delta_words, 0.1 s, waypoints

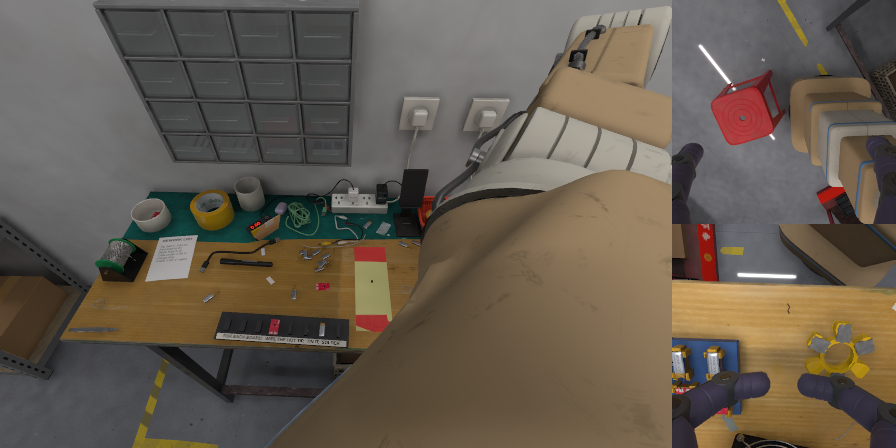R 301 625 275, 0 100 1, -100 0 4, 19, tips 0 -18 130, 0 17 131. L -380 349 -158, 0 100 0, 57 0 82, 126, tips 0 75 146, 0 -74 147. Base. Head -55 50. Camera 688, 0 77 64, 100 0 0

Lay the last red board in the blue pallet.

R left 37 away 1 tipnear 1 close 1t500500500i500500500 L near 1 tipaway 0 B500500500
